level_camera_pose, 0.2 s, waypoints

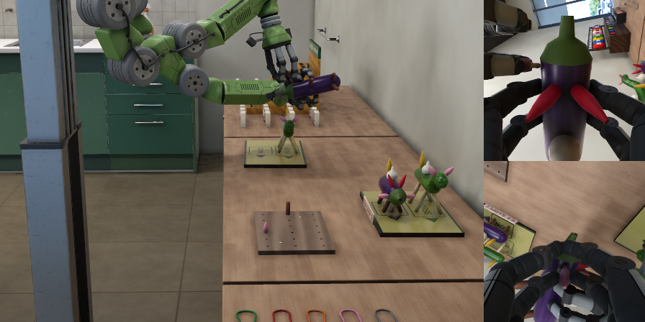R 127 322 2030, 26 95 -16, -42 26 87, 0, tips 18 -7 146, 18 6 146, -18 12 146, -18 -12 146. L 194 357 2041, 27 -23 -94, 23 96 -17, 39, tips 19 28 146, 18 -27 146, -18 -29 146, -18 30 146. Base. Camera 646, 0 27 96, 100 0 0
R532580757526595484458526587000t500500500i500500500m500500500r500500500 L549589760527477406523596483039t500500500i500500500m500500500r500500500 B500500500

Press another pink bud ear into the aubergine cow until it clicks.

R532582757526595484458526587001t500502499i500497498m500494498r500506498 L549589760526477406523596483024t500476491i500531488m500533488r500463485
